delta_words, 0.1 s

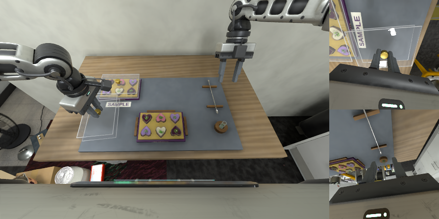R 238 342 351, 1 86 -50, 100 0 2, 44. L -243 389 234, -1 100 0, -19 -1 -98, 19. Base. Head 0 58. Camera 478, 0 85 53, 100 0 0

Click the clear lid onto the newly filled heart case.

R right 0 L right 36 up 22 near 4 ccw 13 close 19 B500500500
